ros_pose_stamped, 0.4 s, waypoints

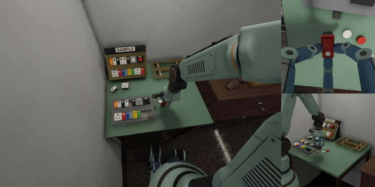R 324 107 103, -1 1 -100, 99 -11 -1, 20, tips 0 -19 146, 16 9 146, -15 8 146. Base. Camera 41 219 666, 49 7 -87, 13 -99 0
pose: {position: {x: 0.3242, y: 0.1073, z: 0.1028}, orientation: {x: -0.745, y: -0.666, z: 0.000, w: 0.008}}
gripper: {position: 0.0204}
thumb: {thumb_x: 0.0000, thumb_y: -0.0194, thumb_z: 0.1455}
index: {index_x: 0.0156, index_y: 0.0092, index_z: 0.1460}
middle: {middle_x: -0.0148, middle_y: 0.0085, middle_z: 0.1458}
base: {forward: 0.0000, left: 0.0000, turn_left: 0.000}

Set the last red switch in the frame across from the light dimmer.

pose: {position: {x: 0.3010, y: 0.1618, z: 0.1028}, orientation: {x: -0.399, y: -0.917, z: 0.004, w: 0.017}}
gripper: {position: 0.0058}
thumb: {thumb_x: 0.0000, thumb_y: -0.0082, thumb_z: 0.1404}
index: {index_x: -0.0004, index_y: -0.0018, index_z: 0.1360}
middle: {middle_x: 0.0010, middle_y: 0.0003, middle_z: 0.1369}
base: {forward: 0.0000, left: -0.0001, turn_left: 0.000}
